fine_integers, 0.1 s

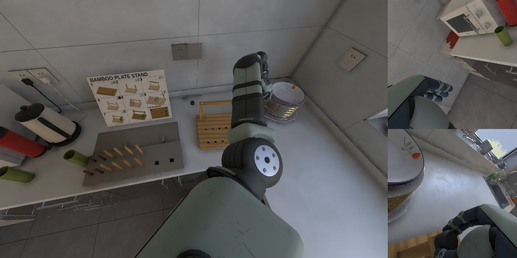R 186 -727 987, -1 0 -100, -99 17 0, 22, tips 12 22 104, 20 56 105, 5 57 105, -8 36 47. L 411 454 1155, 0 0 -100, -82 -58 -1, 81, tips 13 10 103, 18 -89 104, 3 -89 105, -11 -90 102. Base. Head -48 56. Camera 101 -55 1500, 37 -41 -84, -74 -67 0
18629,-72655,98743,20227,-23981,-43,2185,1184,2174,10424,1969,5560,10532,527,5678,10511,-819,3550,4720,41071,45395,115531,-27858,14408,-42,8060,1265,1029,10332,1774,-8899,10427,333,-8948,10526,-1055,-9013,10209,0,0,0,-8373,9855

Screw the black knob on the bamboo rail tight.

18572,-72608,98720,19832,-24434,-59,649,1384,3274,10124,1869,5060,10332,527,5078,10311,-817,3563,4701,41076,45420,115510,-27860,14406,-44,8060,1263,1028,10332,1776,-8899,10427,333,-8948,10526,-1057,-9013,10209,3,2,-4,-8347,9856
